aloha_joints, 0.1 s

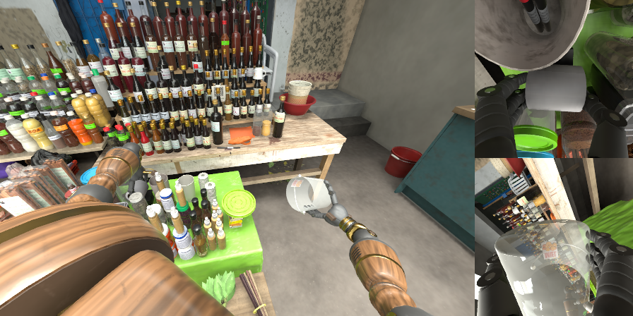R joints 46 -8 20 96 -51 88, 770 53 167, 53 84 -10, -40 14 -91, 126, tips 0 -86 139, 23 59 147, 0 61 147, -23 63 147. L joints 20 59 41 41 -81 -5, 372 827 127, -12 19 -97, -83 -56 0, 69, tips 0 48 145, 23 -45 147, 0 -38 146, -23 -44 147. Torso joints 668. Camera 123 49 805, 66 44 -61, 56 -83 0
[0.356, 1.031, 0.714, 0.720, -1.409, -0.082, 0.54, 0.000, 0.048, 0.145, 0.023, -0.045, 0.147, 0.000, -0.038, 0.146, -0.023, -0.044, 0.147, 0.806, -0.137, 0.344, 1.683, -0.884, 1.542, 1.00, 0.000, -0.086, 0.139, 0.023, 0.059, 0.147, 0.000, 0.061, 0.147, -0.023, 0.063, 0.147, 0.668]

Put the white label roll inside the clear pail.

[0.337, 1.050, 0.748, 0.743, -1.429, -0.068, 0.40, 0.000, 0.037, 0.144, 0.023, -0.034, 0.146, 0.000, -0.031, 0.146, -0.023, -0.032, 0.146, 0.800, -0.136, 0.357, 1.678, -0.884, 1.549, 0.90, 0.000, -0.045, 0.151, 0.023, 0.034, 0.148, 0.000, 0.034, 0.149, -0.023, 0.034, 0.149, 0.668]
